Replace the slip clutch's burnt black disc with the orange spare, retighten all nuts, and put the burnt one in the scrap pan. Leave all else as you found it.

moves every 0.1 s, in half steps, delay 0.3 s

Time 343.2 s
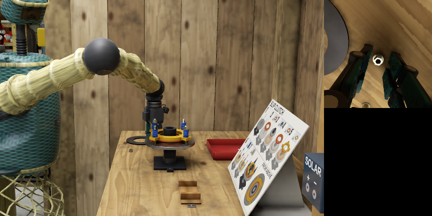C511 R494623686500600500548500412029e454525580

R501498502500500500471
Re502508496
hold
hold
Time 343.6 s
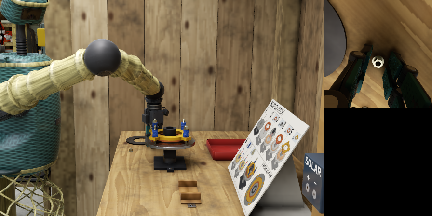C511 R494625685500600500548500412029e454526580

hold
hold
hold
hold
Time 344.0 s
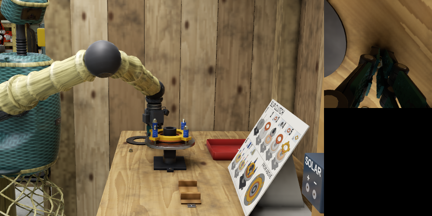C511 R494625686500600500548500412008e455527579

R499470498500498500500
R499438496500494500500e481472490
R500406484500482500500e469466477
R501392467500466500500e460470463
R502388448500444500500e452480446
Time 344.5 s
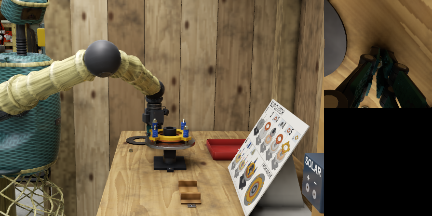C511 R494623685500600500548500412008e454526579

R501396432498426501500e453502435
R504414422498418501500e458524431
R504430419498412501500e459530432
R503442415498410501500e459528438
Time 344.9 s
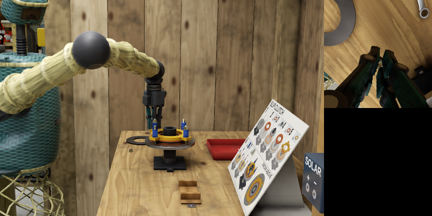C511 R494601679501600500569500427008e445520571

R501452416497410500500e458526443
R502462418497410500500e459526448
R504468419498410501500e461526452
R502474418498412501500e462532454
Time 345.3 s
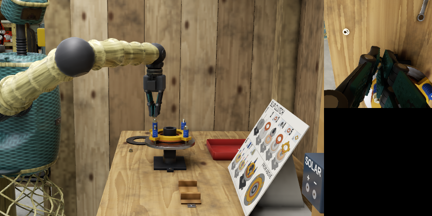C511 R495584661500600501598500482008e436525556

R502478418498412501500e462534454
R504484419498412501500e463532458
R502490418498410501500e462532459
R502500418499410498500e460536461
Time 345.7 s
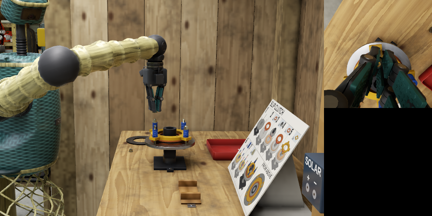C511 R495577644500600501588500547008e427531545

R502508418499412498500e461538462
R501520435498428501500e471536470
R501534465498460501500
R501532489500482500500
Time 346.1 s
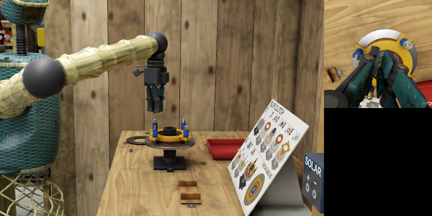C511 R496575626500600501541499591008e418538536

R500516500499494498500
hold
hold
hold
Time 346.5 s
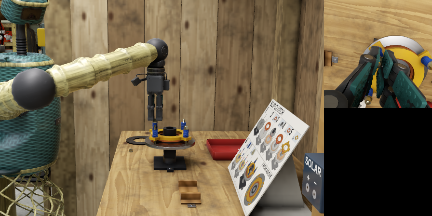C511 R496581616500600501506499600008e414545531

hold
R500506500
R500512500
R498516501
R500516503
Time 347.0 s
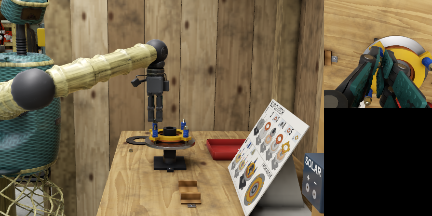C511 R496581616500600500506500600008e414545531

R500516503
R501514502
R500508500
hold
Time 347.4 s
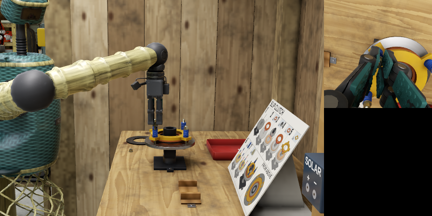C511 R496584616500600500506500600008e413545531

R501502502500502500500
hold
hold
R501502502500542500500e499502498
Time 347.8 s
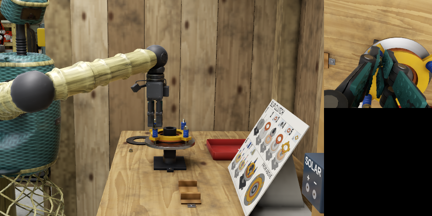C511 R496586616500600500506500600008e413546531

R501502502500586500500
R501502502502604499500e496490501
R501502502502606499500
R501502502500606500500e496486501
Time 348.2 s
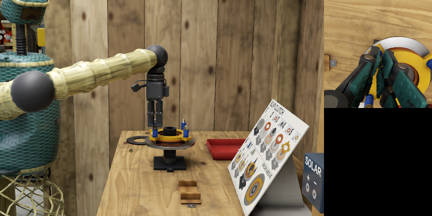C511 R496586616500600500518500598008e413546531

R501502502500606500500
R501502502500606500500e494488500
R501502502500606500500
R501502502500604500500e496488501
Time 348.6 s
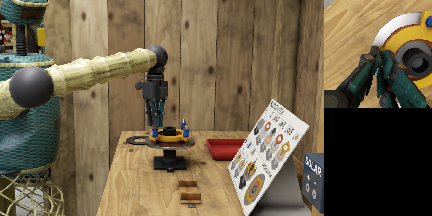C511 R496586616500600500582500558008e412543531

R501502502499604498500
R501502502500604500500e496488501
R501502502500606500500
R501502502499606498500e497486503
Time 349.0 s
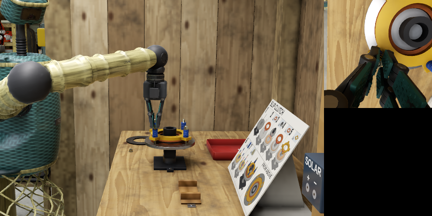C511 R496586616500600500599500483008e411540532

R501502502499604498500
R501502502500606500500e497486503
R501500502500604500500
R501500502500604500500e495484504
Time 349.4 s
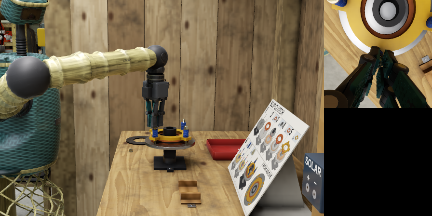C511 R496586616500600500559500419008e411536532

R501500502500604500500
R501500502500604500500e495484504
R501500502499606498500
R501500502499606498500e495482504
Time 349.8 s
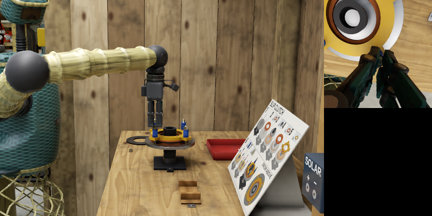C511 R496586616500600500485500401008e410533533

R501500502500606500500
R501500502500602500500e494480505
R501500502499604498500
R501500502499604498500e494480505
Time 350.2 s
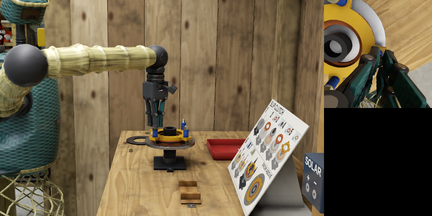C511 R496586616499600500419499441008e409529534

R501500502499604498500
R501500502499584498500e494482505
R501500502499554498517
R501500502500526500500
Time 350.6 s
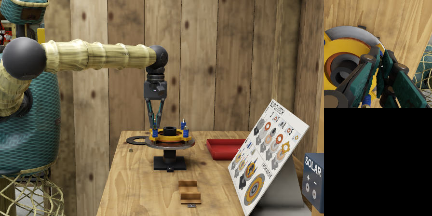C511 R496586616499600500401499514008e407524535

hold
hold
hold
R498498501499472498500
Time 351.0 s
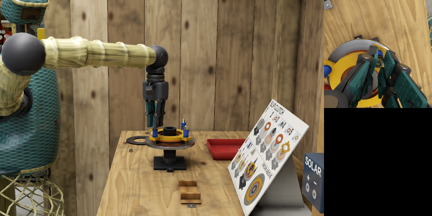C511 R496586616499600500417499556022e407521537

R500500500500430500500e505518493
R500500500500404500500
R500500500500394500500e506526492
R498498501500394500500
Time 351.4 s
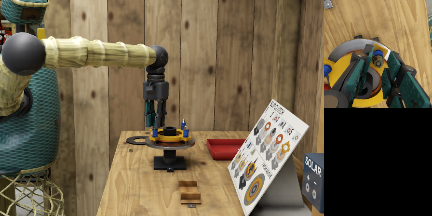C511 R496586616500600500413500549025e407521536

R500500503500394500500e508524493
R501500502498394501500
R500500500498394501500e508524493
R500500500500394500500
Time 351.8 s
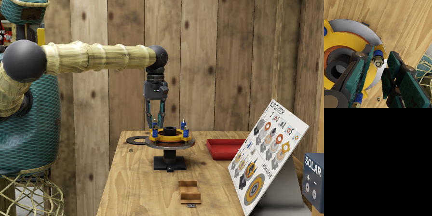C511 R496586616500600500403500476025e408526535

R498500501500394500500e505522493
R500500503500394500500
R501500502500392500500e505520496
R500500500500392500500
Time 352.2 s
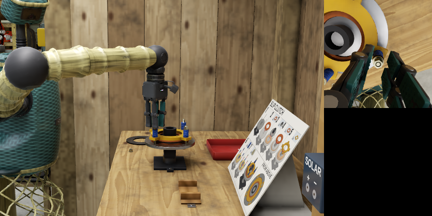C511 R496586616500600500448500414025e409531533

R499500498500394500500e505520496
R498498501500394500500
R500500503498394501500e507520496
R501498502499394498500
